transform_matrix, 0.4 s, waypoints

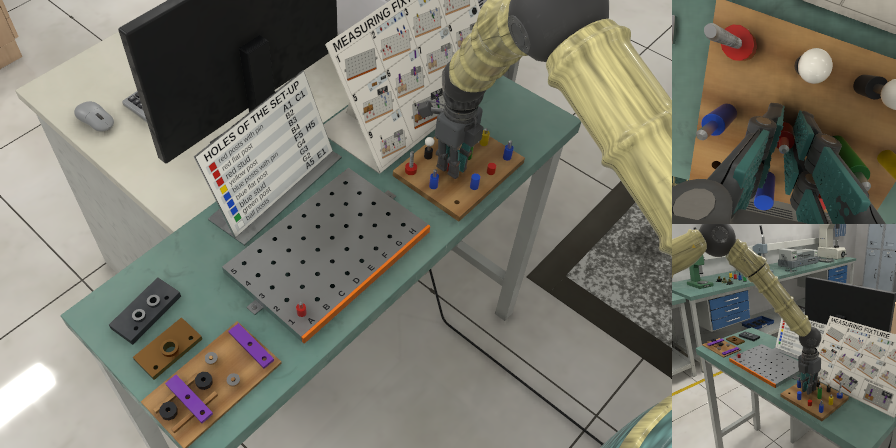R 812 -485 42, 1 0 -100, 10 -99 0, 13. Camera 136 356 1212, 48 -38 -79, -64 -77 -3
matrix: 0.995 0.101 0.012 0.812 0.101 -0.995 0.003 -0.485 0.012 -0.002 -1.000 0.042; gripper: 0.013

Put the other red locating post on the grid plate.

matrix: 0.995 0.100 0.012 0.810 0.100 -0.995 0.002 -0.467 0.013 0.000 -1.000 0.104; gripper: 0.000
